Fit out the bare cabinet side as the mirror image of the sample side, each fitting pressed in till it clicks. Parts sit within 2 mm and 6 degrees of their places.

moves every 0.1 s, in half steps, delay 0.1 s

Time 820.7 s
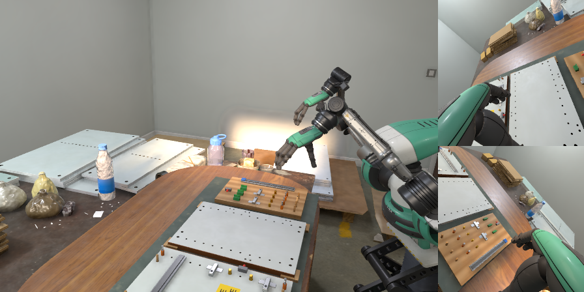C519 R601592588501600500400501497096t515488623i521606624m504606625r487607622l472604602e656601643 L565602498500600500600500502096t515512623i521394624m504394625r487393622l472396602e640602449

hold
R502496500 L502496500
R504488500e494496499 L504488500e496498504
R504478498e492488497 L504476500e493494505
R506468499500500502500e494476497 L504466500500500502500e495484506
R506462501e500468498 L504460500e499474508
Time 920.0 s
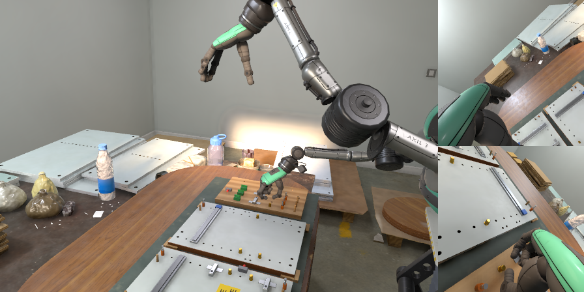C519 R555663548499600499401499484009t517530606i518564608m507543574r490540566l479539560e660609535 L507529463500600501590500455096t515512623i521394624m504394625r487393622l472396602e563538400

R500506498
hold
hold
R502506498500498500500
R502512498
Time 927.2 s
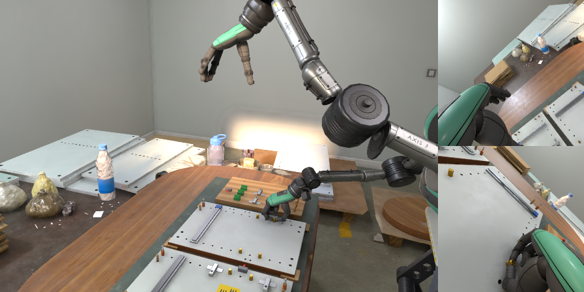C519 R556670520493600501402493519001t517535604i519557606m507544565r490542557l478541552e667620526 L507529463500600501590500455096t515512623i521394624m504394625r487393622l472396602e563538400

Rt500497501i500503500
Rt499496500i499503500
Rt500498500i499503501m500499503r500500502l500500502
Rt500498501i499503501m500499506r500499504l500499504
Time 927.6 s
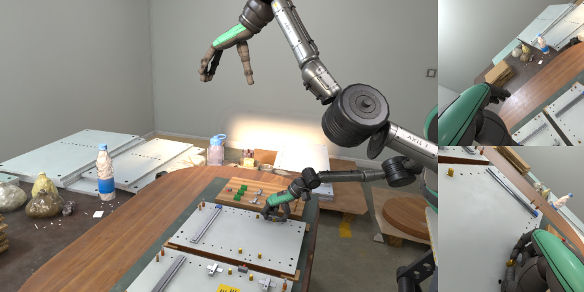C519 R556670520493600501402493519006t517531605i518561606m507544565r490542557l478541552e667620526 L507529463500600501590500455096t515512623i521394624m504394625r487393622l472396602e563538400

R500496500m500500506l500499503
R500490500i500502501m499500505e499492508
R500482500m499500504r500500502l500500502
R500472500
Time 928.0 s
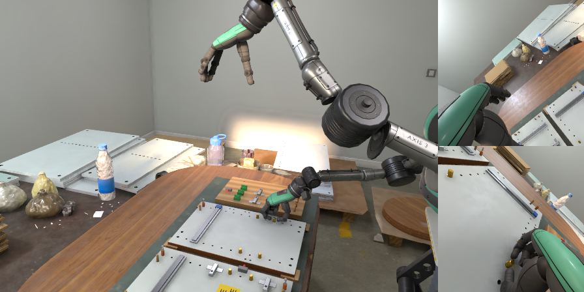C519 R556668520493600501402493519008t517530606i518564608m506543573r490541561l478540556e667619527 L507529463500600501590500455096t515512623i521394624m504394625r487393622l472396602e563538400

R502456502498496500500r500500502
R503440510498492500500t500499501r500500502l501500502
R514440536500480498500r500500502
R526450561500470498500
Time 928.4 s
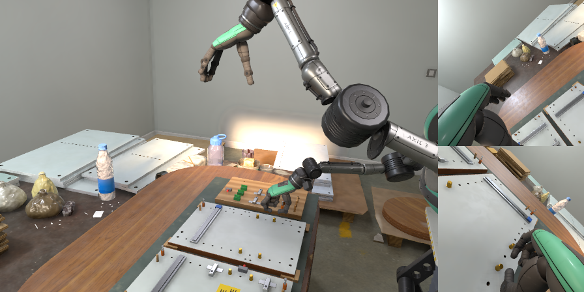C519 R557658523493600500401493512009t517529607i518564608m506543574r490541564l478540558e668615532 L507529463500600501590500456096t515512623i521394624m504394625r487393622l472396602e563538400

R536468582500464496500r500499501l500499501
R537480588500462496500r500499501
R539492587500462496500
R537498584500462498500l501500500
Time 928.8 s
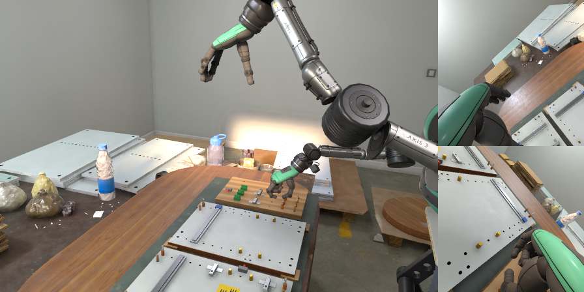C519 R563654537496600500401496490009t517529607i518564608m506543574r490541565l478539559e672607539 L507529463500600501590500455096t515512623i521394624m504394625r487393622l472396602e563538400

R537508584500462496500r500500501
R537514584500464496500
R534520574500466496500
R530524561500470498500
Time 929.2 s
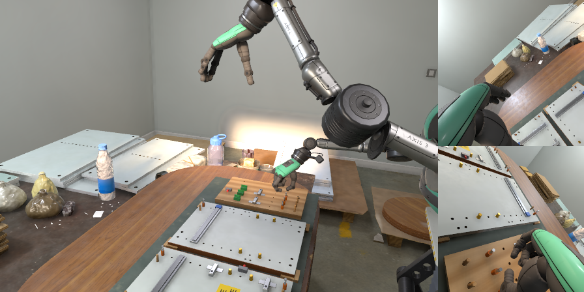C519 R571656556498600499407498463009t517529607i518564608m506543574r490540566l479539559e672602542 L507529463500600501590500455096t515512623i521394624m504394625r487393622l472396602e563538400

R518524540502476498500
R510524521502484498500
R503514506
R502506502
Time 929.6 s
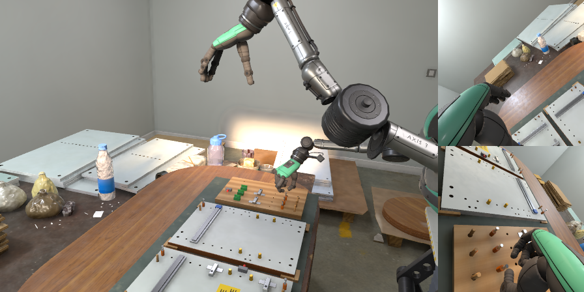C519 R574660562499600500412499452009t517529607i518564608m506543574r490540566l479539559e669603542 L507530463500600501590500456096t515512623i521394624m504394625r487393622l472396602e563538400

hold
R502500500
hold
R500506500
R500516498500498500500
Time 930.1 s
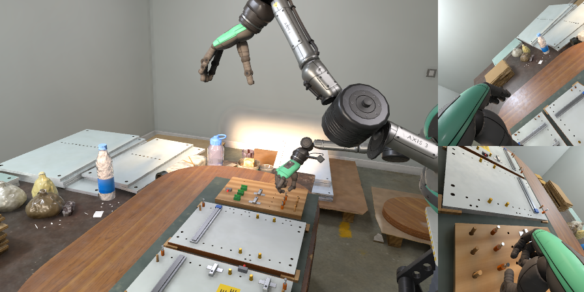C519 R574661562499600500412499452009t517529607i518564608m506543574r490540566l479539559e669603542 L507529463500600501590500455096t515512623i521394624m504394625r487393622l472396602e563538400

R500526498
R500530498
R498530498
R500524500
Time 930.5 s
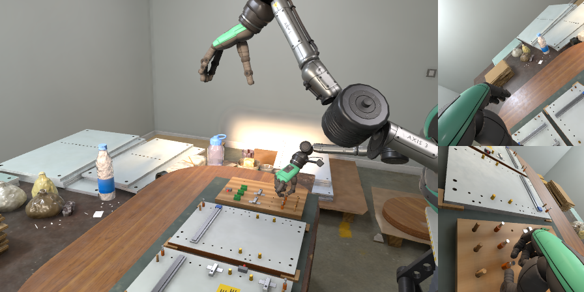C519 R574666562499600500413499451009t517529607i518564608m506543574r490540566l479539559e667605540 L507529463500600501590500455096t515512623i521394624m504394625r487393622l472396602e563538400

R500514500
hold
hold
Rt501503500i500497500
Rt500505500i500495500
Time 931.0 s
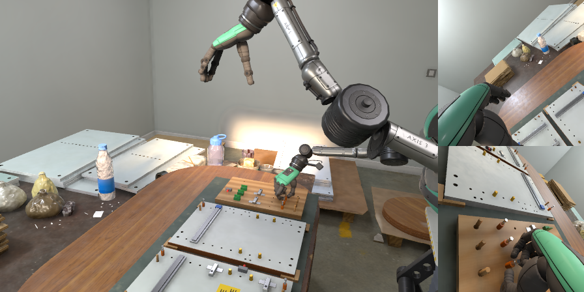C519 R574668562499600500413499451009t517529607i518564608m506543574r490540566l479539559e666605540 L507529463500600501590500455096t515512623i521394624m504394625r487393622l472396602e563538400

Ri500495500
Rt500503500i501495500
Ri500495500
Rt500502500i500495500
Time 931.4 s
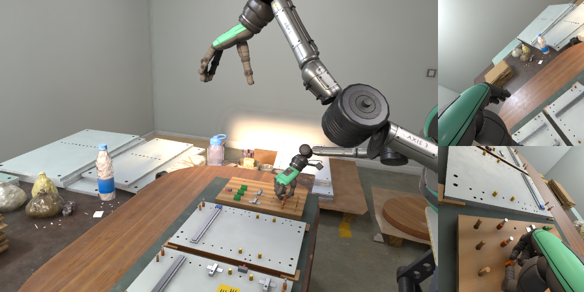C519 R574668562499600500413499451001t517534607i518558608m506543574r490540566l479539559e667605540 L507529463500600501590500455096t515512623i521394624m504394625r487393622l472396602e563538400

Rt500499499i500499499
Rt501501498i501497498m500500499r500500498l500500499
Rt501502497i501497497m500500497r500500497l500500497
Rt501504498i501496498l501500497
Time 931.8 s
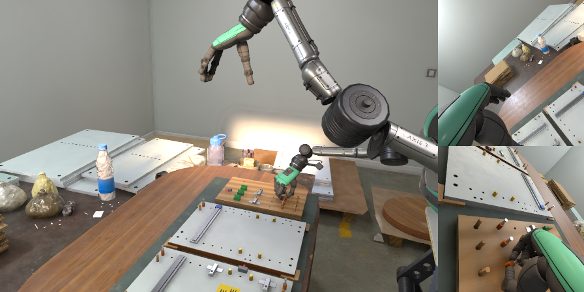C519 R574668562499600500413499451001t518534606i519556608m506543572r490540564l479539558e667605540 L507529463500600501590500455096t515512623i521394624m504394625r487393622l472396602e563538400

Rm500500497r500500497
Rt500503499m500500497r500500497l501501498
Rm500500497l500500498
Rm500500497r500500497l500500498
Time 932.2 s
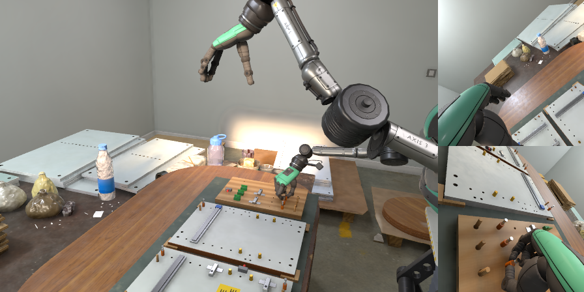C519 R574668562499600500413499451000t518535606i519556608m506543569r490540561l479540555e667605540 L507529463500600501590500455096t515512623i521394624m504394625r487393622l472396602e563538400

R500494500m500500497l500500498
R500482500
R500460500m500501498r500501498l500501499
R500438498
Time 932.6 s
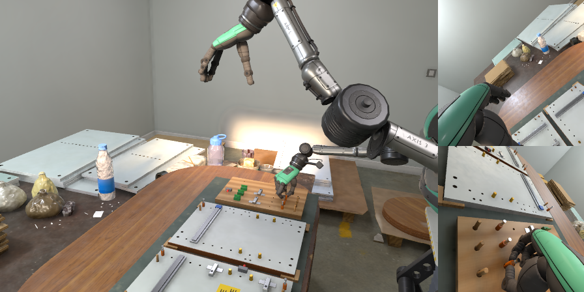C519 R574666562499600500413499451000t518535606i519556608m506543566r490540559l479540553e667605540 L507529463500600501590500455096t515512623i521394624m504394625r487393622l472396602e563538400

R496430477500504500500
R490436441500508502500r500501499l500501499
R487454410500510502500
R485468396500510502500
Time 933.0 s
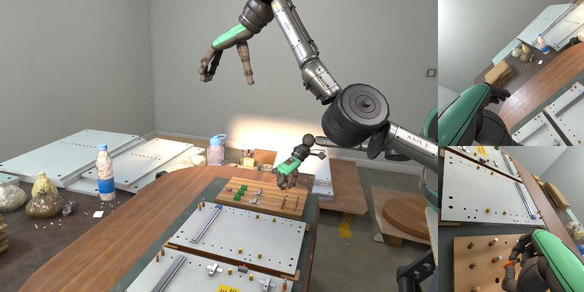C519 R572652552498600501411499455001t518535606i519556608m506544565r490542557l478541552e673602543 L507529463500600501590500455096t515512623i521394624m504394625r487393622l472396602e563538400

R483478390498510502500
R482482387498510502500
R482484387498510502500e496508496
R482486387498510502500
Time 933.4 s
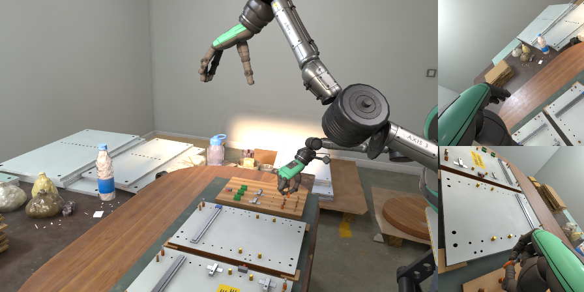C519 R569649532497600500408498460001t518535606i519556608m506544565r490542557l478541552e675603542 L507529463500600501590500455096t515512623i521394624m504394625r487393622l472396602e563538400

R482490387498512502500
R482494387498512502500
R482498387500510502500
R482502385500510502500
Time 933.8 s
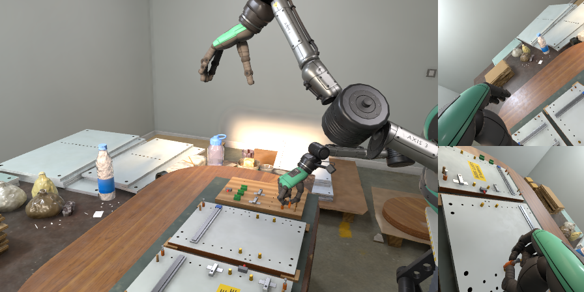C519 R566648510496600499405496468001t518535606i519556608m506544565r490542557l478541552e672607539 L507529463500600501590500455096t515512623i521394624m504394625r487393622l472396602e563538400

R482508385500510504500
R484512388498510502500
R484514388498510502500
R484514388500510502500
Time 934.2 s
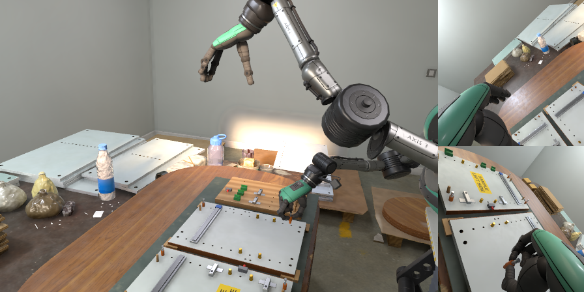C519 R562650484495600499403495475001t518535606i519556608m506544565r490542557l478541552e662617528 L507529463500600501590500455096t515512623i521394624m504394625r487393622l472396602e563538400

R484518388500510502500
R483524390500510502500
R488536408500510502500
R492552439
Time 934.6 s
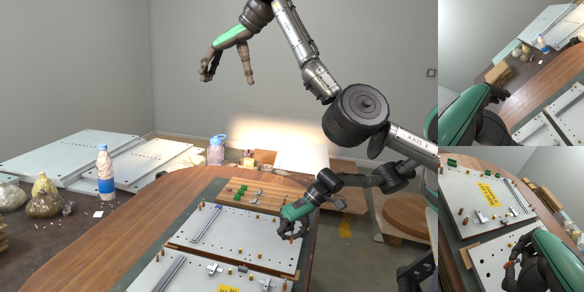C519 R558655463494600499402494482001t518535606i519556608m506544565r490542557l478541552e654624515 L507529463500600501590500455096t515512623i521394624m504394625r487393622l472396602e563538400

R497558472500504502500
R499546490
R502528500
R502512502500500500500
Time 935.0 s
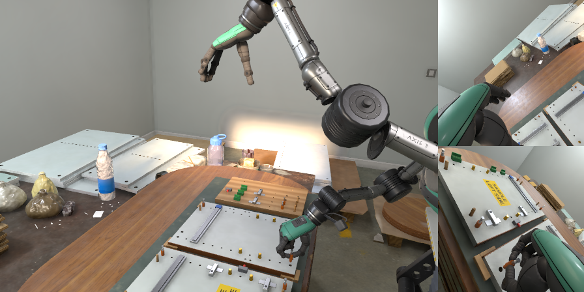C519 R558664459493600499401493484001t518535606i519556608m506544565r490542557l478541552e655627511 L507529463500600501590500455096t515512623i521394624m504394625r487393622l472396602e563538400

hold
R500500500
hold
R500498500
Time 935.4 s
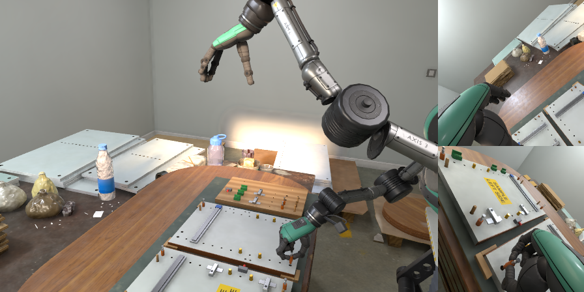C519 R558665459494600499401493484001t518535606i519556608m506544565r490542557l478541552e655627511 L507529463500600501590500455096t515512623i521394624m504394625r487393622l472396602e563538400

hold
R498498500
R498498500
hold
R500498500
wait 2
R502504500
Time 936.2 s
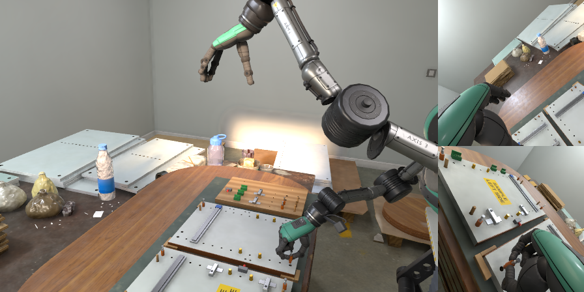C519 R558665459493600499401493484001t518535606i519556608m506544565r490542557l478541552e655627511 L507529463500600501590500455096t515512623i521394624m504394625r487393622l472396602e563538400

R502508498498500500500
R502508498
R502506500
R502508500t500502500i500496498
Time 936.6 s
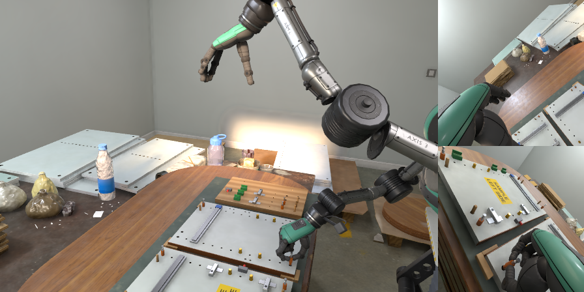C519 R558666459494600498401493484001t518535606i519556608m506544565r490542557l478541552e655627510 L507529463500600501590500455096t515512623i521394624m504394625r487393622l472396602e563538400

R500510500
R500512500
R500512500
hold
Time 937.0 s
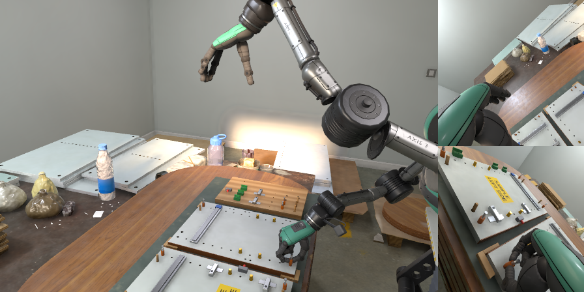C519 R558668459494600498401493484001t518534606i519556608m506544565r490542557l478541552e656627510 L507529463500600501590500455096t515512623i521394624m504394625r487393622l472396602e563538400

hold
hold
Rt500502499i500498499
Rt501500500i500499500
Rt500499500i500501500
